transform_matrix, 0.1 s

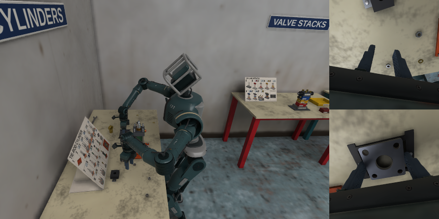R 465 -219 23, -1 1 -100, -1 -100 -1, 80. L 393 253 114, -1 0 -100, -49 -87 1, 38. Base. Camera 310 1091 967, -12 -87 -48, -99 11 5
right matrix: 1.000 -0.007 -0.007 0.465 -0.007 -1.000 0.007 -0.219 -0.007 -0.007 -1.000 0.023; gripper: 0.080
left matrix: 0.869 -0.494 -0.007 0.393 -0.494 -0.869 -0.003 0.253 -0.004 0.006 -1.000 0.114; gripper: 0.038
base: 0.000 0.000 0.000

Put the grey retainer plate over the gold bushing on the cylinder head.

right matrix: 1.000 -0.007 -0.004 0.465 -0.007 -1.000 0.008 -0.217 -0.004 -0.008 -1.000 0.058; gripper: 0.071
